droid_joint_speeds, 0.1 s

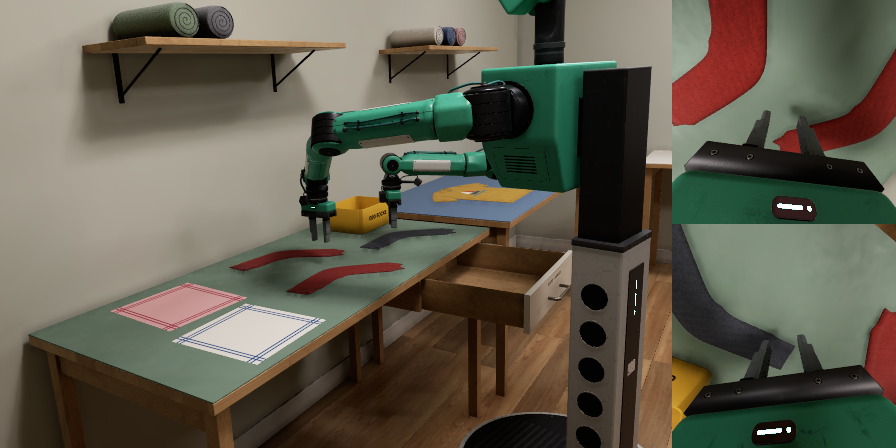R joints 56 15 -64 74 53 -95 0, 656 -60 892, 1 0 -100, -76 65 -1, 40. L joints 85 25 -114 62 99 -65 -43, 725 220 890, -1 0 -100, 98 19 -1, 40. Torso joints 735. Base. Camera -695 1442 1387, 72 -65 -24, -68 -73 -6

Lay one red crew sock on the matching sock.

[0.00, 0.01, 0.00, 0.02, 0.00, 0.00, 0.00, 0.64, 0.01, -0.01, 0.00, 0.01, -0.01, 0.00, 0.02, 0.64, 0.000, 0.059, 0.217, -0.21]
